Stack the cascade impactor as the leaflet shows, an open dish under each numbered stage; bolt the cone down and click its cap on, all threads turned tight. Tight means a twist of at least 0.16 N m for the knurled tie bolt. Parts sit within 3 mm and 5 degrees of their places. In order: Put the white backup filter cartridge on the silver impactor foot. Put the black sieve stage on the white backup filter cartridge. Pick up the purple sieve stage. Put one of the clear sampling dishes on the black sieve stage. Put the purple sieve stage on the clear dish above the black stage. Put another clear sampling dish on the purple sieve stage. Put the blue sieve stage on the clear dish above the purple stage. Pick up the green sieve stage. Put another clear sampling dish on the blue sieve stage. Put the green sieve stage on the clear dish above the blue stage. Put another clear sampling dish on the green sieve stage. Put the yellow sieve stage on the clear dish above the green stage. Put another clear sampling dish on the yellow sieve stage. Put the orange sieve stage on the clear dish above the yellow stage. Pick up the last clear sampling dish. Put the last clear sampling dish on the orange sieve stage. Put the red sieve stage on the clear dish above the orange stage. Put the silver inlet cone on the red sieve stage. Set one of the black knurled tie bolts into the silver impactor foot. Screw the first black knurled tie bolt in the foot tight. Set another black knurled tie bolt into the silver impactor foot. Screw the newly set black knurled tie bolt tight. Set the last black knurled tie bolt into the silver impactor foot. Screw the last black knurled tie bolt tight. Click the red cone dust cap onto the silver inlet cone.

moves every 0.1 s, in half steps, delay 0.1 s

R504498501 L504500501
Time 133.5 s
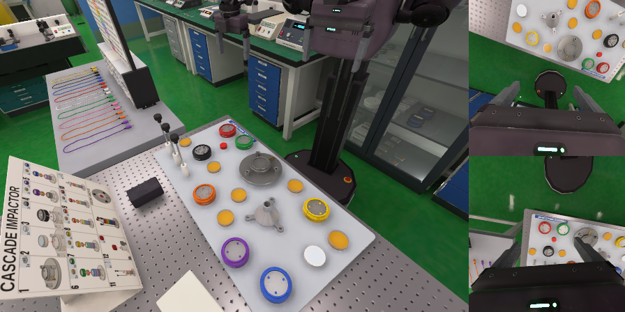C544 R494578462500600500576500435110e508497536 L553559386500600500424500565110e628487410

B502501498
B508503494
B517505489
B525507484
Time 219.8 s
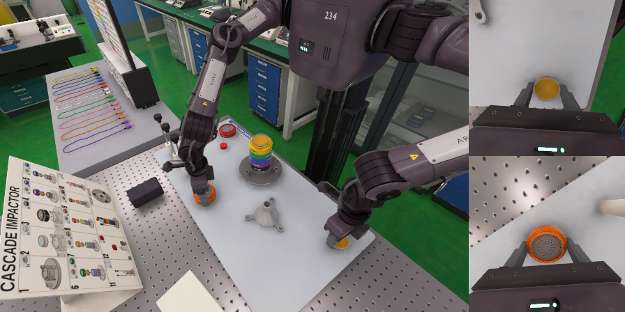C544 R464656367500600500485500599077e489556431 L562658324500600500586500552054e625548321

R520406517
R536404523
R549412528
R559422535
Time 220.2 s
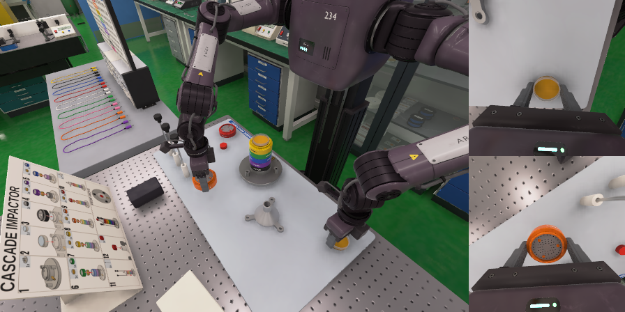C544 R468638369500600500485500599077e481542439 L562658324500600500586500552054e625548321

R569432539e488442532
R576442543e497432528
R581450547e500442525
R585458547e501458523
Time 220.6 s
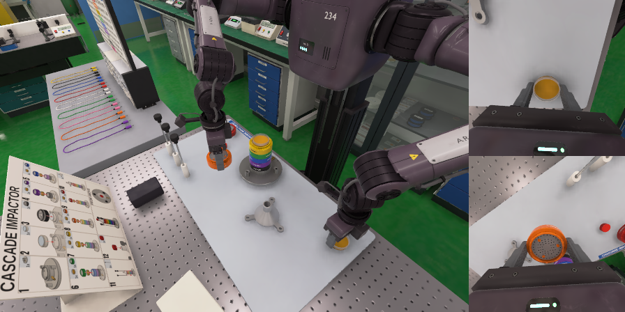C544 R482623377499600499485500599077e478529448 L562658324500600500586500552054e625548321

R585466547e506458518
R587474550e507466512
R585478547
R574488543
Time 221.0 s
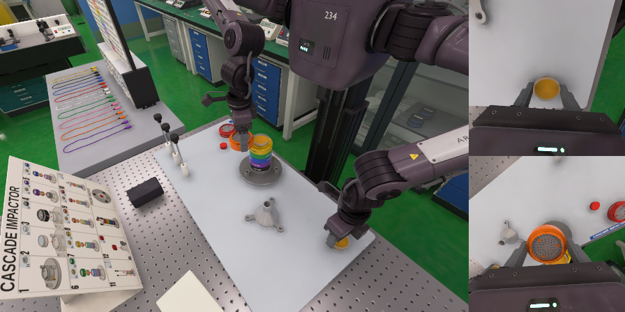C544 R500615387500600500485500599077e478520453 L562658324500600500586500552054e625548321

R559496535
R538510522
R518518511
R505514505
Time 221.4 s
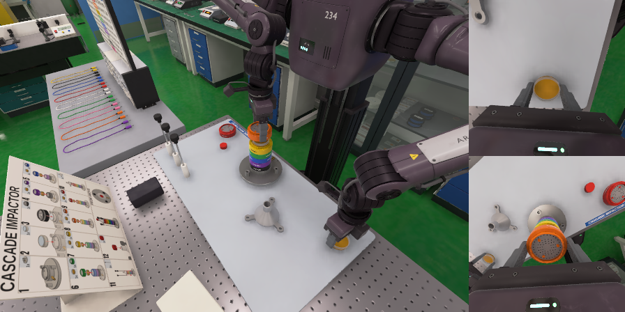C544 R513614394500600500485500599077e478519454 L562658324500600500586500552054e625548321

R501508502
R501502502
hold
hold
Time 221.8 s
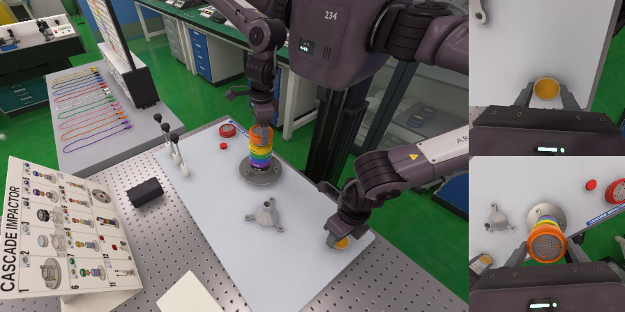C544 R514617394500600500485500599077e478521453 L562658324500600500586500552054e625548321

hold
hold
R500498502
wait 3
R500512502
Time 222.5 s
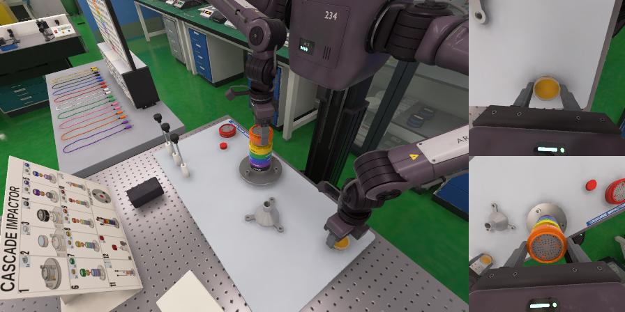C544 R514617394500600500485500599077e478521453 L562658324500600500586500552054e625548321

R500524502
R501522502
R501516504
R501512504
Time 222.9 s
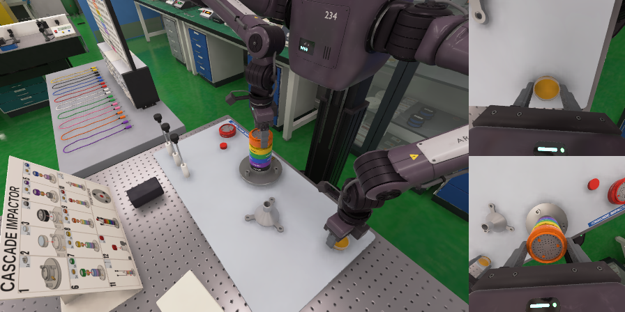C544 R514621394500600500485500599077e477523452 L562658324500600500586500552054e625548321

R501510502500500500512
R501506502
hold
R500504502
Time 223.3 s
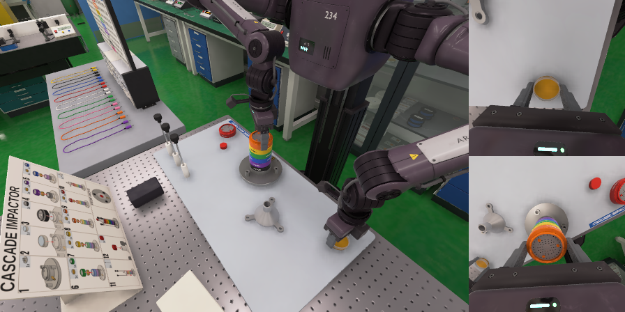C544 R514623394500600500485500599077e477524451 L562658324500600500586500552054e625548321

R500502502
hold
hold
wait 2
R501472504 L499474506
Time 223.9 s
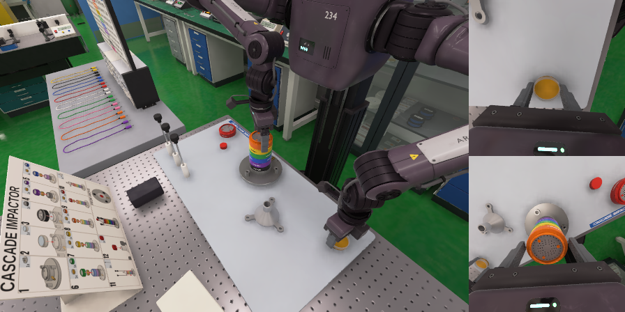C544 R514624394500600500485500599089e477525451 L562658324500600500586500552054e625548321

R499446506500500500503e507466512 L493448511
R491434512 L482432531
R478438523e503452538 L469428552
R454472544e495462554 L458432564
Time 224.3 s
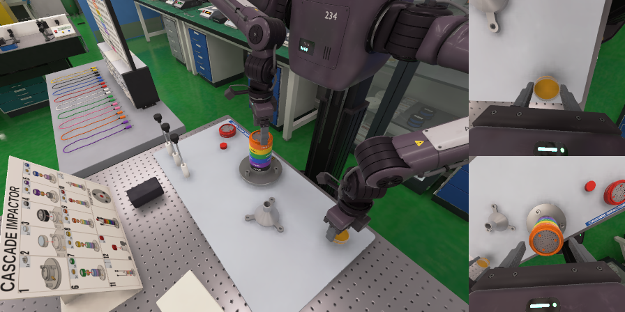C544 R513614394500600500485500599089e478519455 L560649326500600500586500552054e626547322

R435512563e480490565 L452438569
R429530571e472510571 L452440571
R433530574 L451442573
R442526578 L453444575e421464495
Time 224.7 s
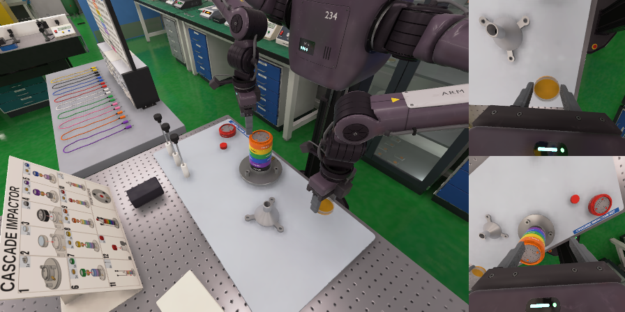C544 R500614406500600500485500599092e474515469 L550635341500600500586500552054e616543319

R449524582e479528586 L453446575e415442502
R454522588e486528591 L451450575e409428511
R460520595e495522596 L451454576e408436521
R468518599e505518598 L450458580e409438529
